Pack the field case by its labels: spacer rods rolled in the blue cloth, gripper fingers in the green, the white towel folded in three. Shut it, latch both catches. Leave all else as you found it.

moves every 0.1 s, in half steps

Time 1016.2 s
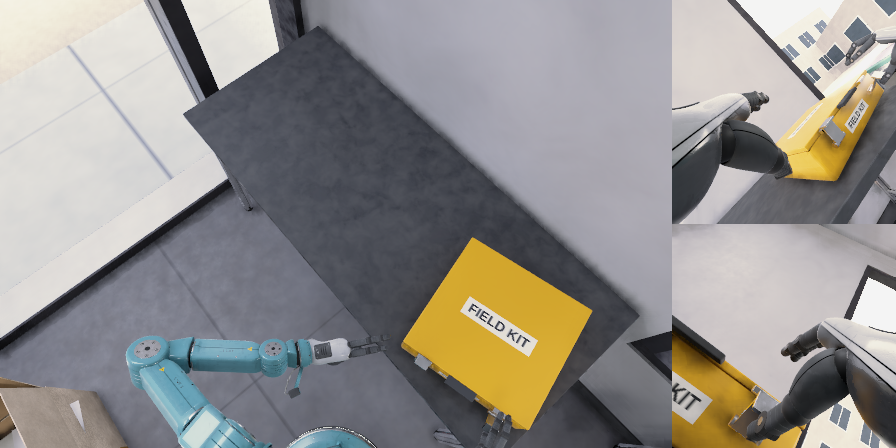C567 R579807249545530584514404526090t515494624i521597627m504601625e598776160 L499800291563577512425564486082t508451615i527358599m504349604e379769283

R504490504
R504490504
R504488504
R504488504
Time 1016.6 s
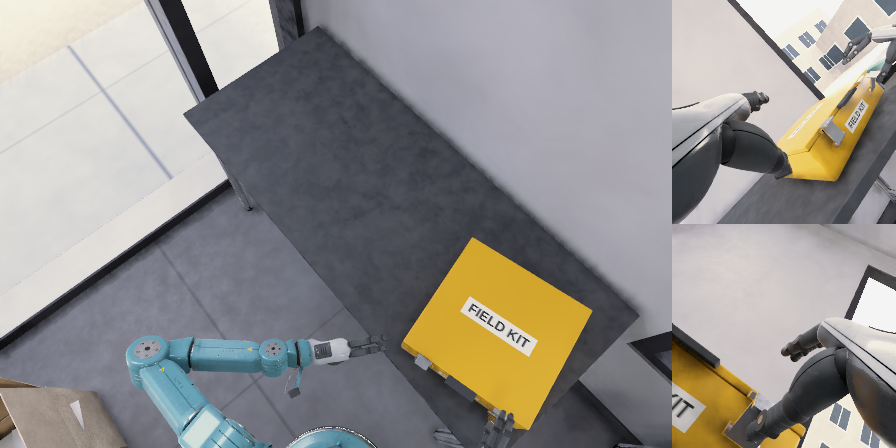C567 R580805249545530584514405526091t515493624i521597627m504601625e599775159 L499800291563577512425564486082t508451615i527358599m504349604e379769283

R502490506
R504492506
R504492506t501500500
R504490504
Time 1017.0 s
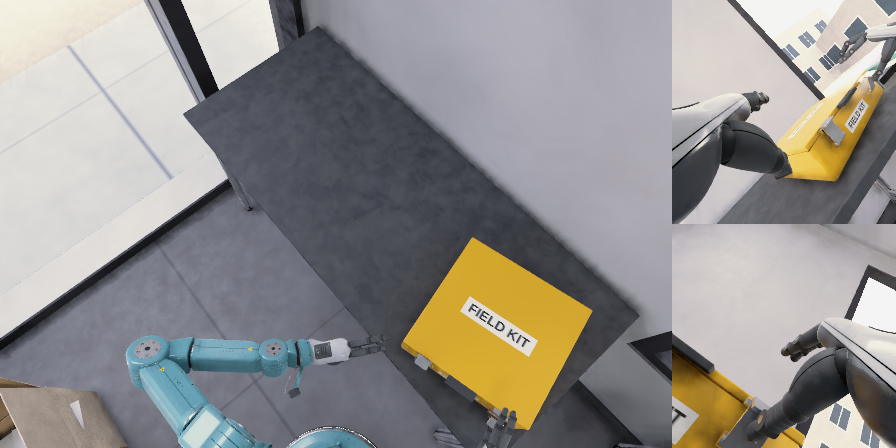C567 R581802251545530584514404526091t515493624i521598627m504601625e599774159 L499800291563577512425564486082t508451615i527358599m504349604e379769283

R504490506
R504490506
R506490506t500501500
R506492506
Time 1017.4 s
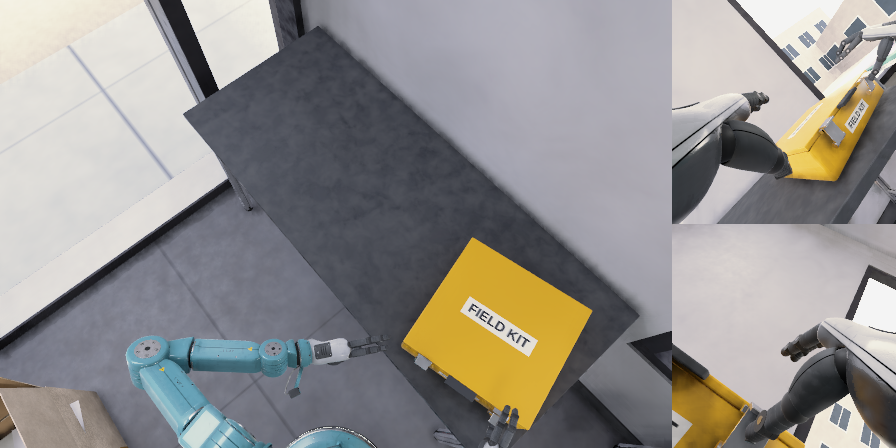C567 R582800252545530584514404526092t516492624i521598627m504601625e600773159 L499800291563577512425564486082t508451615i527358599m504349604e379769283

R504494504t500502500
R502494504t500501500
R502496502
Rt500499500
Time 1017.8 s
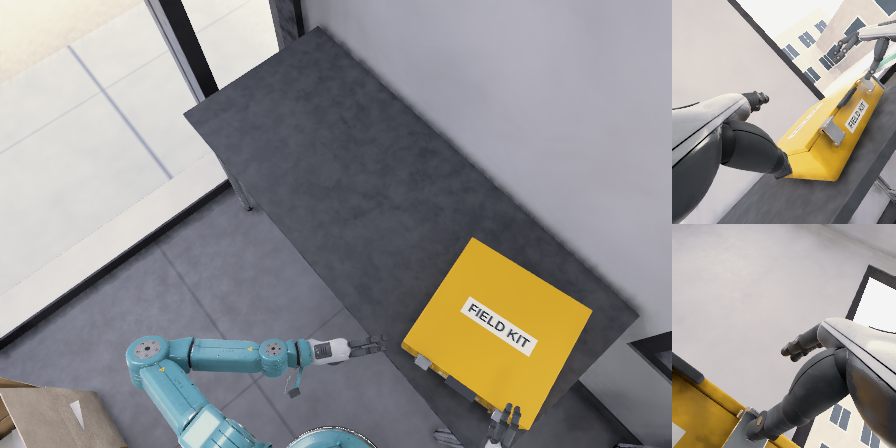C567 R583799253545530584514404526090t516494624i521598627m504601625e600773159 L499800291563577512425564486082t508451615i527358599m504349604e379769283

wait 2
Rt500499500m500501500 Lt500504502i499503503m500505504
R498502496t500495499i500508498m500506500e502496504 Lt505549511i495536524m500546520
R494502492 L498498502t507556509i495532523m500543520
R493500488 L494498504t505546504i496524515m500530511
